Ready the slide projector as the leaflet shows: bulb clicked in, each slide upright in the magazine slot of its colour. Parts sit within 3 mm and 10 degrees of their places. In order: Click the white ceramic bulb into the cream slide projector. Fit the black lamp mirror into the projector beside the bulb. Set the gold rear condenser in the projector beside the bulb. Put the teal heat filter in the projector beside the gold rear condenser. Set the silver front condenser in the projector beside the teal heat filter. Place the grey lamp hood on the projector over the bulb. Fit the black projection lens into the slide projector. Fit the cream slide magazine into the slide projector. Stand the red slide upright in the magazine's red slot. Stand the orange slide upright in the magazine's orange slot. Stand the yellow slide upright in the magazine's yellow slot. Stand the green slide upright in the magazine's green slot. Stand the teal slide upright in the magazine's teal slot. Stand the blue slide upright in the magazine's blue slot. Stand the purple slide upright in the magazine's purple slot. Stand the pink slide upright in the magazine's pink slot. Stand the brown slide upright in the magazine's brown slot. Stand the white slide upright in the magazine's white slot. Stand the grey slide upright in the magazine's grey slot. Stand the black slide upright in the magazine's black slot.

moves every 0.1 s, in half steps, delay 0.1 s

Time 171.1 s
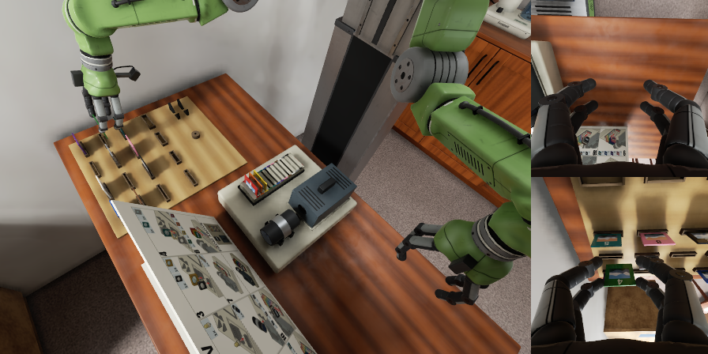C557 R407628372476595481563501422046t519469646i518531646m482532647r482468647e491561417 L585616278500600500562500422067t518541646i518459646m482459646r482541646e582568353

R606478466502500501500r500502500
R608480467502498501500
R608482467502498501500
R608484467502500501500
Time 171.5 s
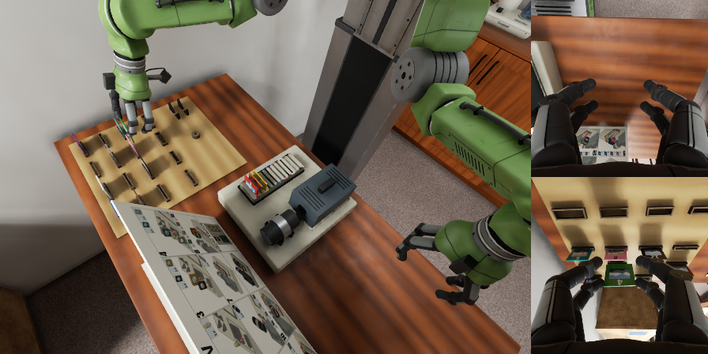C557 R429623365475595483563503422046t519469646i518531646m482532647r482468646e507563421 L585616278500600500562500422067t518541646i518459646m482459646r482541646e582568353

R606484466502500501500
R608484467m500498499
R608486467502500499500r500503499
R608486467m500497500r500503500
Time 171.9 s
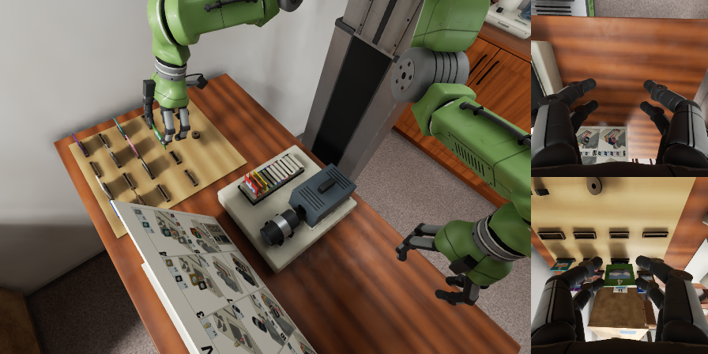C557 R452619357473595485563505422046t519469646i518531646m482532646r482468647e517563427 L585616278500600501562500422067t518541646i518459646m482459646r482541646e582568353

R608484465502500501500
R610486467
R610486467502498499500
R608488465502498499500
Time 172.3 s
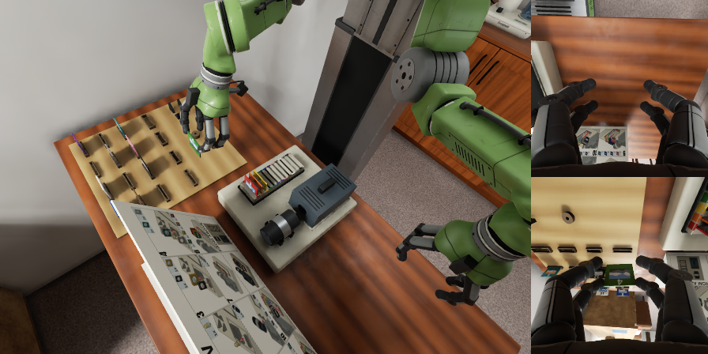C557 R475616350472595487562508422046t519469646i518531646m482532647r482468647e520561430 L585616278500600500562500422067t518541646i518459646m482459646r482541646e582568353

R608490465502500501500
R608490467502500501500r500503499
R607492469
R596498470502500499500
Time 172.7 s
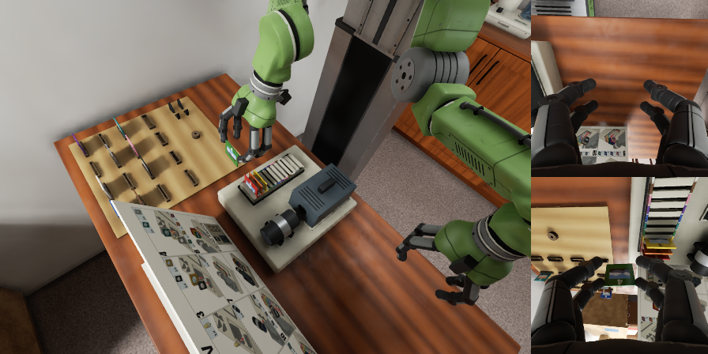C557 R498613343470595488562510422046t519469646i518531646m482532647r482468647e520560427 L585616278500600500562500422067t518541646i518459646m482459646r482541646e582568353

R578508477
R550520485
R523534494m500496499r500504499
R506536500r500504500
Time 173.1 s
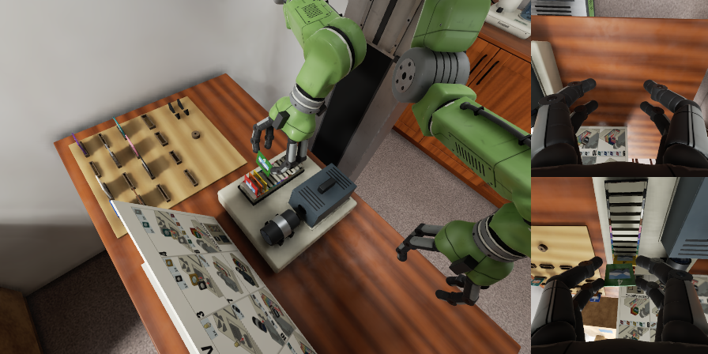C557 R514615337470595490562511422046t519469646i518531646m482532647r482468646e522559420 L586616278500600501562500422067t518541646i518459646m482459646r482541646e582568353

R499526502
R499516504
hold
R501502502
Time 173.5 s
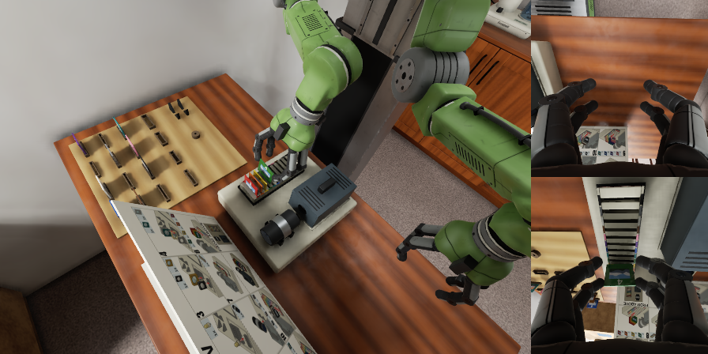C557 R515621337471595490562511423046t519469646i518531646m482531646r482468647e522560420 L585616278500600500562500422067t518541646i518459646m482459646r482541646e582568353

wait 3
Rr500504499
hold
hold
Rm500496500r500504499
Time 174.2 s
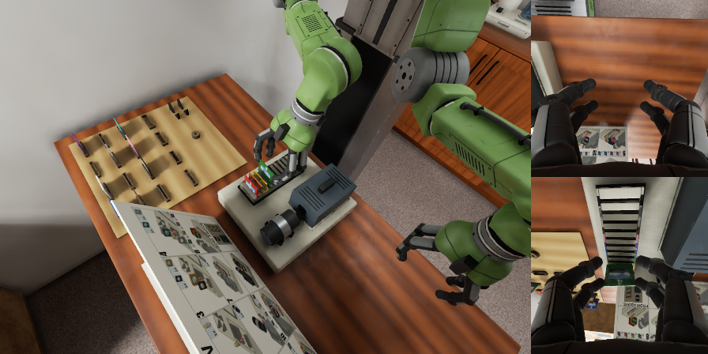C557 R515621337471595489562510423046t519469646i518531646m482531646r482469647e522560420 L585616278500600501562500422067t518541646i518459646m482459646r482541646e582568353

hold
R499500504
R497500503
hold
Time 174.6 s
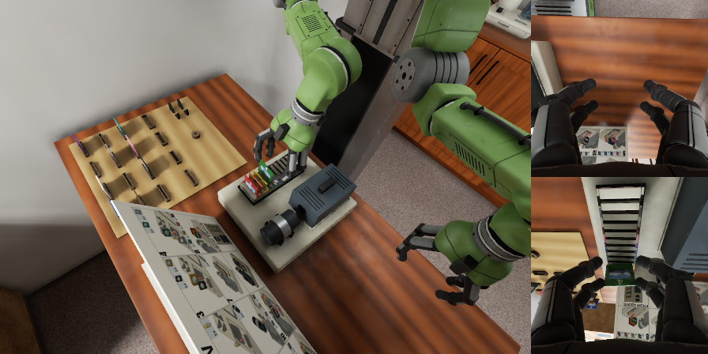C557 R515622337471595489562510423046t519469646i518531646m482532647r482469646e522560420 L586616278500600501562501422067t518541646i518459646m482459646r482541646e582568353

hold
hold
R500504500
R499510498
R498514499
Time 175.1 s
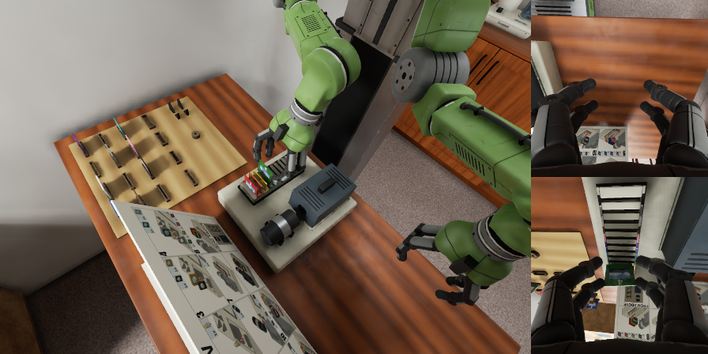C557 R514622337471595489562510423046t519469646i518531646m482532647r482469646e522560420 L585616278500600501562500422067t518541646i518459646m482459646r482541646e582568353

R500512500m500495499
R502506499
R502504499498500499500
R502506501497500497500
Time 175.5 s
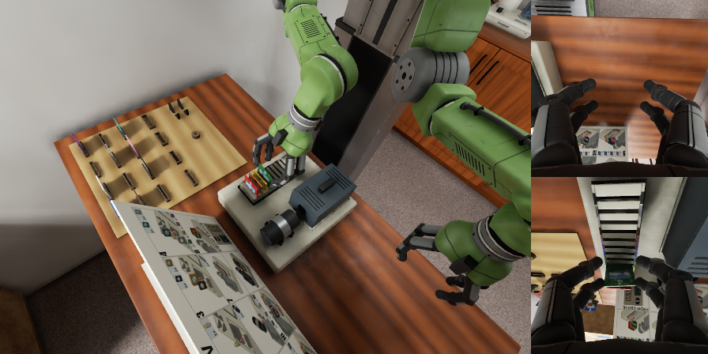C557 R514624336471595489562510423046t519469646i518531646m482531647r482469646e522561419 L585616278500600501562500422067t518541646i518459646m482459646r482541646e582568353

R499508504493500496500
R496510507492500493500
R496512507492500493500
R496514507492500493500
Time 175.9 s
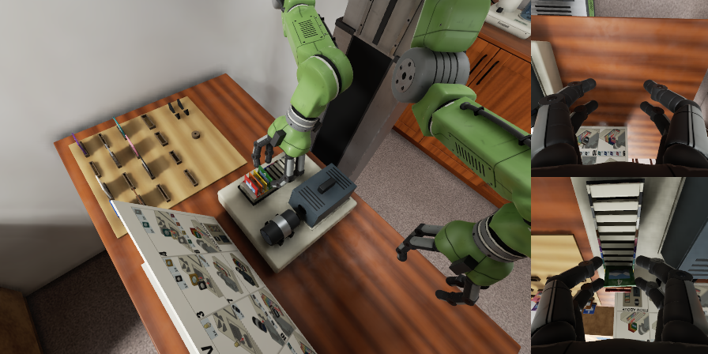C557 R514626336474595486563505422046t519469646i518531646m482531647r482468646e521561422 L586616278500600501562501422067t518541646i518459646m482459646r482541646e582568353

R496512507491500495500m500496499r500505500
R498510506495500496500
hold
hold
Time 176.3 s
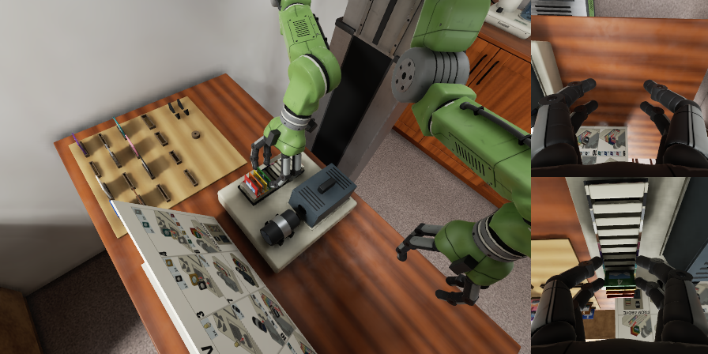C557 R514629337478596481563499422046t519469646i518531646m482531647r482468647e521563425 L585616278500600501562500422067t518541646i518459646m482459646r482541646e582568353

hold
Rr500505499
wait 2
Rt500498500i500502500m500497499r500503499
R499496502t500494500i500507500m500503499r500497499
R499490502t500494500i500506500m500504499r500496499
R499482502m500504499r500496499
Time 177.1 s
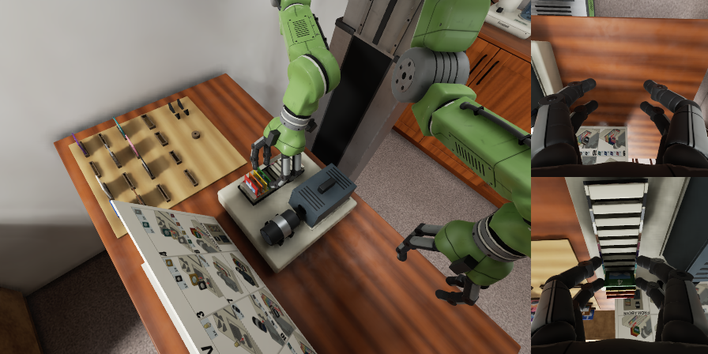C557 R514629337478596481563499422050t519467646i518533646m482532646r482468646e521562426 L585616278500600500562500422067t518541646i518459646m482459646r482541646e582568353

R499468502m500504500r500496500
R497456503m500503501r500497501
R478458510501500498500
R454472522503500497500
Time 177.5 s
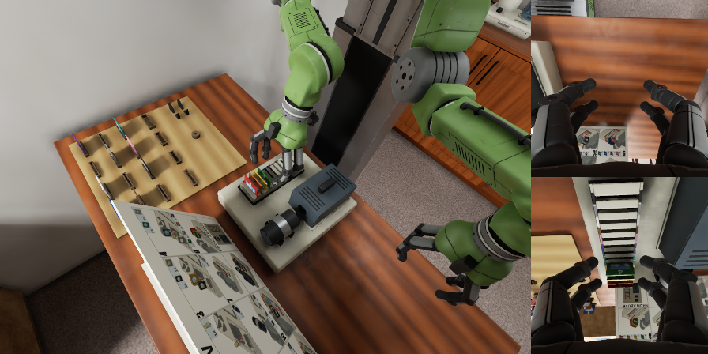C557 R513622337478596480563499422058t519463646i518537646m482537646r482464646e521561426 L585616278500600501562501422067t518541646i518459646m482459646r482541646e582568353

R430484532505500497500e496502520
R415494540506500495500e498504520
R406500543506500495500e501504517
R402502544506500495500
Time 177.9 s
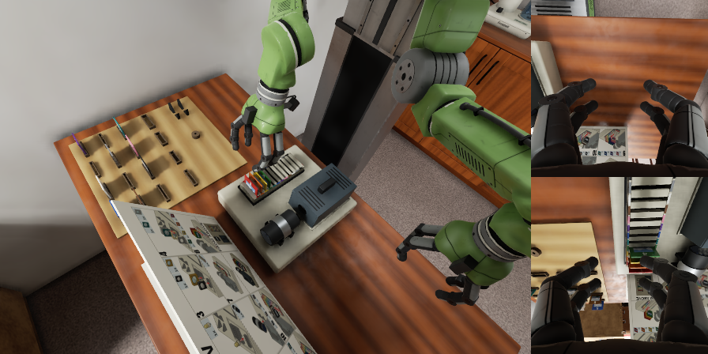C557 R497619344482597484563499422058t519463646i518537646m482538646r482463647e520561431 L585616278500600500562500422067t518541646i518459646m482459646r482541646e582569353

R399506546506500495500
R399508546506500495500
R399508546505500497500
R400508544505500497500
